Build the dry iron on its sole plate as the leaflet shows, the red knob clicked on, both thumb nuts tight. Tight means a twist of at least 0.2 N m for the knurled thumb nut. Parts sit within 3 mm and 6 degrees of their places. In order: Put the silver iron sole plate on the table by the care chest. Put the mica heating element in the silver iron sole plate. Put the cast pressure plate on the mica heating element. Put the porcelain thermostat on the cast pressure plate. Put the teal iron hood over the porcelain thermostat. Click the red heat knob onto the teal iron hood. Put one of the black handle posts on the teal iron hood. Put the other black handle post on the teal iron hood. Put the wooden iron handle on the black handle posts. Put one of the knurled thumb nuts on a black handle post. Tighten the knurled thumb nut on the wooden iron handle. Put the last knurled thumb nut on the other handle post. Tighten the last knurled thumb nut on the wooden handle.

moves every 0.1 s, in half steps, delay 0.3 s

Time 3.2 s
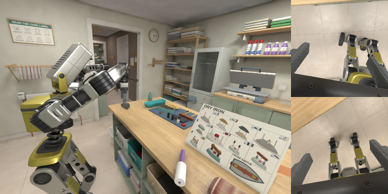C517 R466569444500600500528500404110e458526374 L416573508500600500528500404110e352529539

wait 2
R502498500502500502500
R504494498506498502500
R508490496510498504500
R510486494516498506500
R514482490520498509500
R518476487524498511500
R522470485526496511500
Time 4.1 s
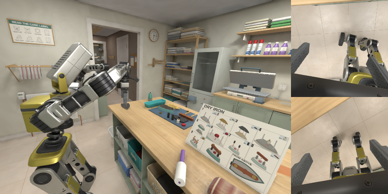C517 R467567444498600505529506405110e458526372 L416573508500600500528500404110e352529539

R529466479530496509500e511532448
R533462471536498509500e510538438
R539460461538500507500e506540432
R545456453540502505500e500542428
R550452443544504501500e492544422
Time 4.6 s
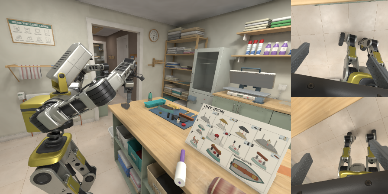C517 R473560440488595529530531410110e461532360 L416573508500600500528500404110e352529539

R554450429546506497500e484546418
R556448414546508493500e478548417
R557446400546510489500e470550417
R555446386544514485500
R552448369543520481500
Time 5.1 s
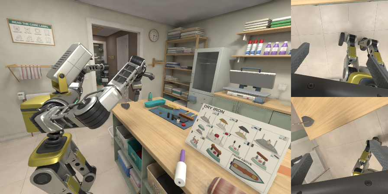C517 R486547424488576564527564428110e460543340 L416573508500600500528500404110e352529539

R544448357541524477500
R534450345537526473500
R523450337531530469500
R509448328525534465500
R491448326519536463500
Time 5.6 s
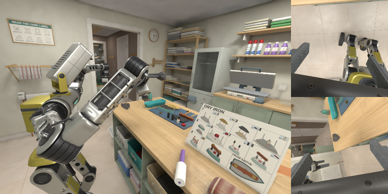C517 R500533391512545589531583454110e448556318 L416573508500600500528500404110e352529539

R473446329513538460500
R457444335507540460500
R444448346499540464500e397504469 Le500500500
R436464364491536472500e393492479
R433490392482530487500e394478487
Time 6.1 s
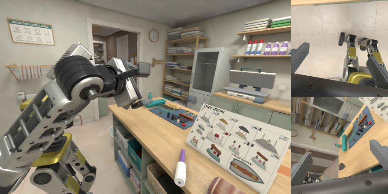C517 R498519345551517584545578457110e424563301 L416573508500600500528500404110e352529539

R438518418480522505500e408468495
R446536442477514521500e422456504
R451542461477508529500e438448510
R451536473477506531500e444444516
R452528483477504529500e455444519
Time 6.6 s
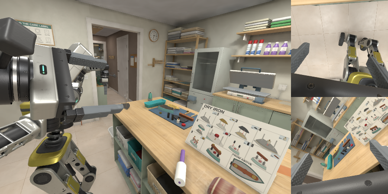C517 R482516315573519565540566436110e397559296 L416573508500600500528500404110e352529539

R454520489479504529500e463444521
R458512495481502527500e471444523
R462506499481500523500e477446525
R468502503483500522500e485454524
R472500507485500520500e489458522
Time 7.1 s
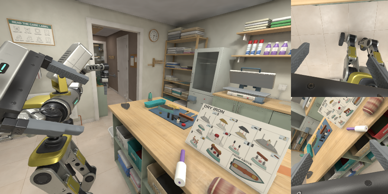C517 R469524309567550555519559422110e383545300 L416573508500600500528500404110e352529539

R478498507488500516500e489462522
R482496505490500512500e493468520
R486496506492500510500e498476514
R490498506494500508500e500484508
Re498490506
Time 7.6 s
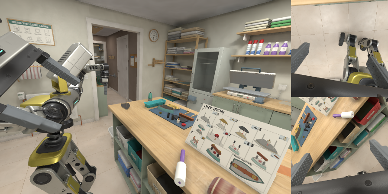C517 R462524310557568546510550414110e379533306 L416573508500600500528500404110e352529539

R498500500500500502500
hold
hold
hold
B500500501
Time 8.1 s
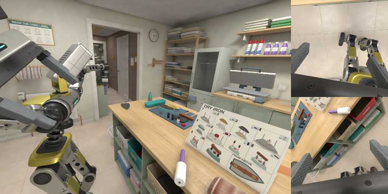C517 R460523311554572544507548412110e378529308 L416573508500600500528500404110e352529539

B501500505
B502500511
B503500518
B504500524
R502500502 B506500530
B507500536
L500500502 B507500542
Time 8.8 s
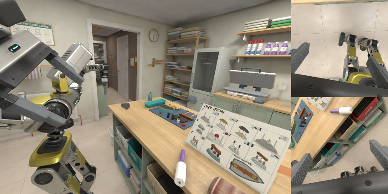C517 R464523314552572546510548413110e383529309 L414573510500600500531500405110e349529539

B508501547
L498500500 B509501553
R500500502 B511501558
B511500562
B512500566
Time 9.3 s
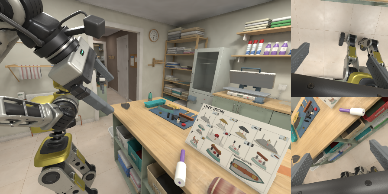C517 R481523329545572552522548415110e401529313 L404573517500600500544500410110e336529537

R500500500 B512501570
B513501574
L498500502 B514501578
B515501581
B515501582
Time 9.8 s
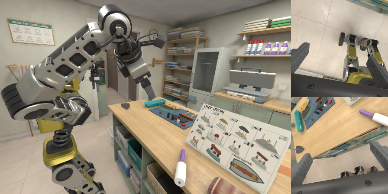C517 R504523361532572562541548423110e431529326 L386573525500600500564500423110e315529528

B515501584
B515501586
B515502587
R500500502 B515502587
B516501587
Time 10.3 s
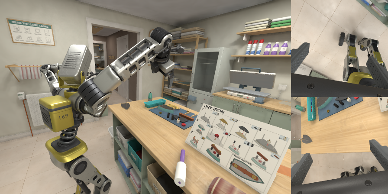C517 R523523407512572568562548438110e462529352 L361573529500600500584500445110e292530511

B516501587
B515501586
B515501584
R498498498 B514501582
B514501580
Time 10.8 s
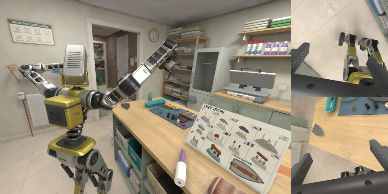C517 R526523461490572568579548461110e486529389 L334573524500600500597500475110e274530485

B514501578
B514501575
B513501571
B512501567
B511501562
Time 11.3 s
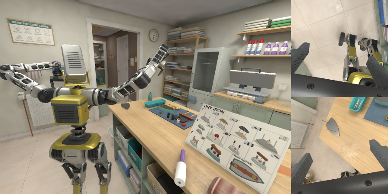C517 R514523509470572562587548486110e497529429 L311573513500600500600500505110e266530458

B510500558
B509500553
R502500498 L502500500 B508500548
B507501542
B507501536
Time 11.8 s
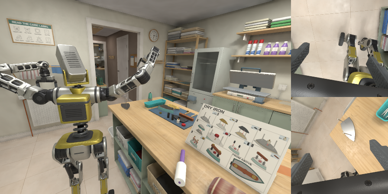C517 R493523544456572553587548508110e496529463 L296573499500600500596500529110e265530434

L500500502 B506500530
L500500502 B504500524
B503500518
R504500496 B502500512
R502500498
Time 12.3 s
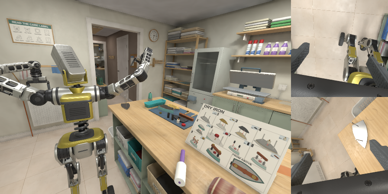C517 R477523562448572546585548521110e492529483 L289573489500600500590500543110e268529420

hold
hold
hold
L500500502
hold
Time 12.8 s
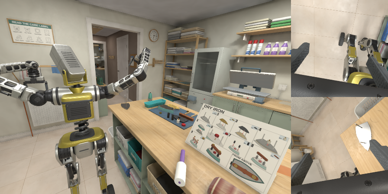C517 R473523567447572544584548524110e491529487 L287573486500600500589500546110e269529417

hold
hold
R500502500
R504514504496500500500
R510540510490502500500
R513572518482502499500e519534521
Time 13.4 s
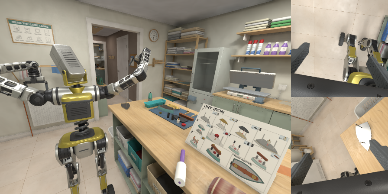C517 R473523566447572544584548524110e491529487 L287573486500600500589500546110e269529417

R513600524476502497500e527552533
R505626530470500493500e529562543
R493642534468496489500e527568553
R475650535466492485500e520574565
R457648535469488479500e512576574
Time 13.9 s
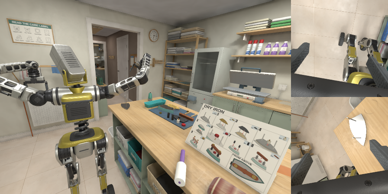C517 R475541571448579534585550516110e494536491 L287573486500600500589500546110e269529417

R441638534475484473500e502572582
R429620534481480469500e492564584
R423600532489480466500e482552586
R425580528495480464500e476542581
R433564522499482464500e470532573
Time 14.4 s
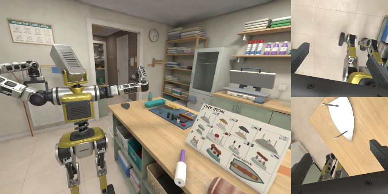C517 R465579580462592506592537513110e499555509 L287573486500600500589500546110e269529417

R452546515501488466500
R472532507503492472500
R488518504503496480500
R496510502500500490500
R498504500500500496500
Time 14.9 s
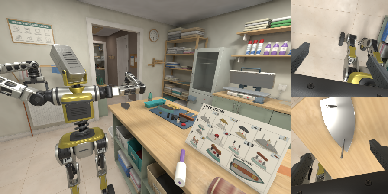C517 R448597586493600499596507526110e492565529 L287573486500600500589500546110e269529417

hold
hold
R500500502
R498504510
R496510516498500500500
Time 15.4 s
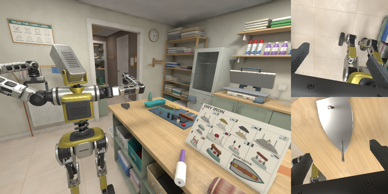C517 R447599586500600500596500527110e490566532 L287573486500600500589500546110e269529417

R493520520
R495530518
R498546510
R498560504
R500566500
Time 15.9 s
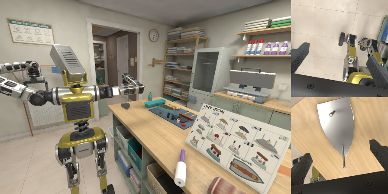C517 R446602590500600499596500527110e489567535 L287573486500600500589500546110e269529417

R500568500
R500568500
R500566498
R500562498
R500554500
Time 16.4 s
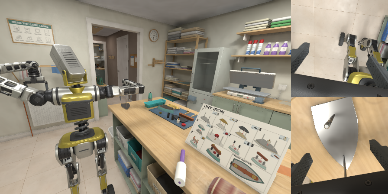C517 R446618590500600499596500527110e489568533 L287573486500600500589500546110e269529417

R500542500
R500530500
R500524500
R500520500
R500512500
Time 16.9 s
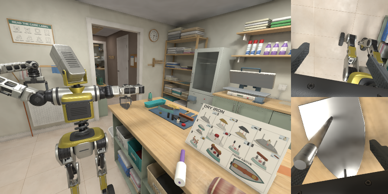C517 R446632590500600499596500527110e490569533 L287573486500600500589500546110e269529417

hold
R500500500
R500500500500500502478
hold
hold
hold
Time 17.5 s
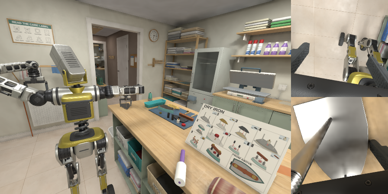C517 R446636590500600499596500527110e489570534 L287573486500600500589500546110e269529417

R500496500
R500482500
R498462500
R494430502502502500500
R484406498
R458408493502506500500
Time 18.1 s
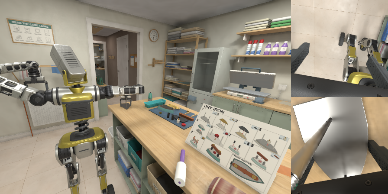C517 R446635590500600499596501527104e489570533 L288573486500600500589500546110e269529417

R428424486500508500500
R404444481500510500500
R395454479500512500500e456514555
R391460479502514500500e446512559
R391458479502514500500
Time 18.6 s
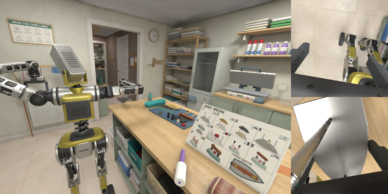C517 R436615588500600499597500523104e487570537 L288573486500600500589500546110e269529417

R389460477500514502500
R389460477500514502500e426490556
R391462477500512502500e421468552
R393460477502512500500e421454544 Le500498500
R393460477500512500500e419444536 Le500498498
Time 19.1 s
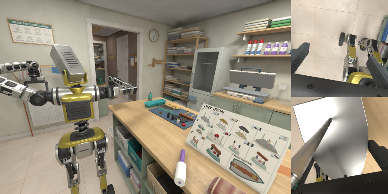C517 R407606582500600499600500509104e471574553 L287573486500600500589500546110e269529417

R401462479500512502500e421440528
R424468486502510502500e442456516
R452478491502506500500e462476509
R478486495
R492492498
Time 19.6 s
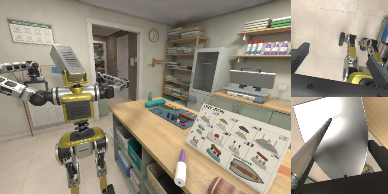C517 R379597576500600499600500498104e450562564 L287573486500600500589500546110e269529417

hold
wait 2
L498500500
L494504502504498498500
L488508506506496498500
L480512507508494496500
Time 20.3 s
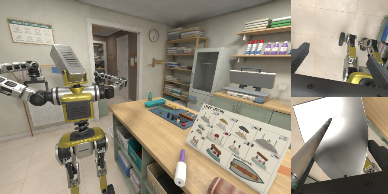C517 R375596575500600499600500496104e444559565 L287573486500600500589500546110e269529417

L474516511512492494500
L466522515516490492500
L461528519518488493500
L457534521518486493500
L455540525520486491500
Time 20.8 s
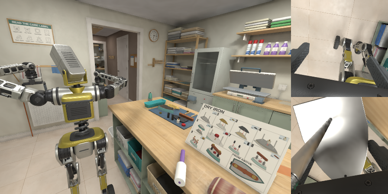C517 R375596576500600499600500496104e444559565 L282576489503600508586493550110e267534415

L453548527520484491500
L455558529520484489500
L459566533520484489500
L463574537522484489500
L471580541520484489500e500612504
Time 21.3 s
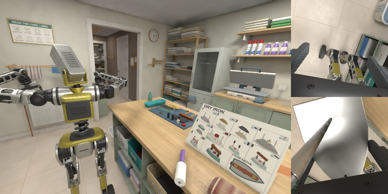C517 R375596575500600499600500496104e444559565 L271587495510596526577476559110e262552412

L481586545520484487500e506614516
L493588552520486489500e513612520
L502592554516488488500e519608525
L512592556514492490500e527606533
L518594557512494494500e535604537
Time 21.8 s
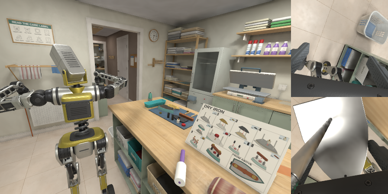C517 R375596575500600499600500496104e444559565 L263608506516588545565456562110e261579412

L523596553508496498500e543598537
L527596547e547590539
L529598541500500504500e553582540
L533598535496502508500e557574540
L535594527494504508500e557564538
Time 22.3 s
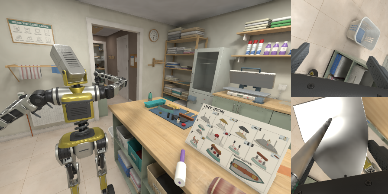C517 R375596576500600499600500496104e444559565 L267633521518581555558446561110e269607422

L539588523492506508500e557556536
L542580517490508510500e555548536
L544570515490508510500e553540534
L542562513490508508500e549534529
L540550511492508506500e543526527
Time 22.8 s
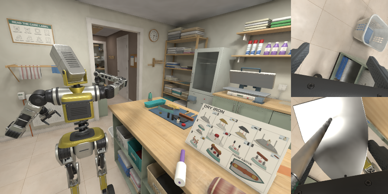C517 R375596575500600499600500496104e444559565 L277658530515585550563452561110e283626432

L536538509492508506500e537520523
L530530507494506506500e530514517
L522520505496504504500e522510513
L514512502e514506506
L506506500498502500500e506504504
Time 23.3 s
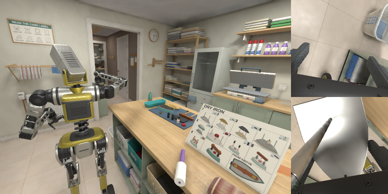C517 R375596576500600499600500496104e444559565 L287672533513590542571462560110e295634440

hold
hold
hold
hold
hold
R500498500 L500504500
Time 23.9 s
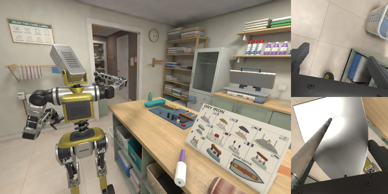C517 R375596576500600499600500496104e444559565 L289675533513591540572464559110e299636442

R500512500e502514500 L500518500e500518498
R500528498e502532500 L500534500e500536498
R502542498e502544500 L500546498e500546498
R500546500e502546500 L500550500e500544496
R500544500e502544500 L500550500e500542498
R500536500e500538500 L500544500e500542498
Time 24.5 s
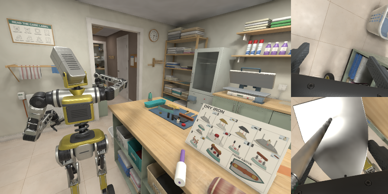C517 R375601575500600499600500496104e444563565 L289680533513591540572464559110e299639442

R500532498e500538500 L500540498e500542498
R500534498e500540500 L500542498e502542498
R500536500e500540500 L500540500e500542498
R500532500e500538500 L500538500e500542500
R500522500e498532500 L500528500e498542500
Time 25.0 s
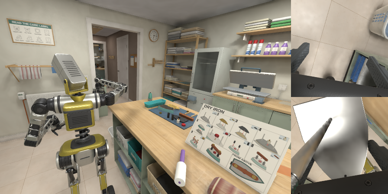C517 R375613575500600499600500496104e444575565 L289692533513591540572464559110e299651442

Re500520500 Le500526500
L500502500
hold
R500498498
hold
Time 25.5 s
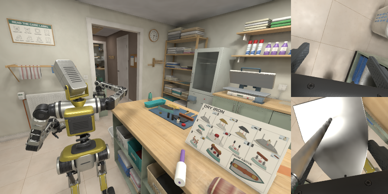C517 R375620576500600499600500496104e444584565 L289699533513591540572464559110e298661442

hold
B503500501
B509500502
B517500504
B524500507
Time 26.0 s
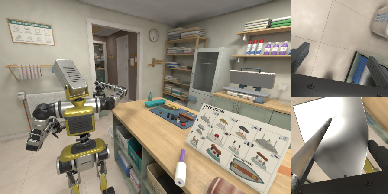C517 R375621575500600499600500496104e444584565 L289700533513591540572464559110e299660442

B531500509
B538500510
B544501512
B549501514
B554501515
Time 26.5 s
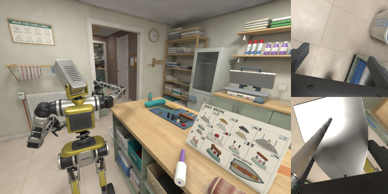C517 R367621585500600499600500498104e437584575 L282700542512591540571464561110e294660449

B559501516
B564501517
B567501518
B570501519
B572501520
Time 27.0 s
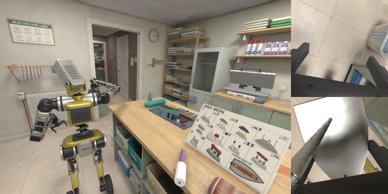C517 R346621609500600499600500504104e418584601 L264700561510591541568464564110e282660468

B573501520
B574502520
B574502520
B573501520
B571501520
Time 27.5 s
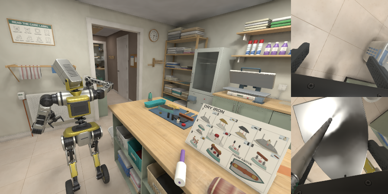C517 R316621639500600499599500511104e389584635 L238700585507591541563464569110e263660493

L500498498 B569501519
B567501519
L500500500 B563501518
B559501516
B554501514
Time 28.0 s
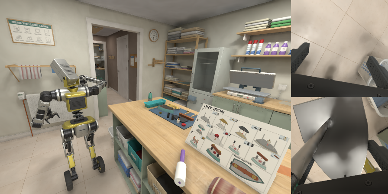C517 R284621667500600499598500518104e357584669 L210700607504591542558464573110e241660518

B549501513
B543501512
B537500510
B530500509
B523500507
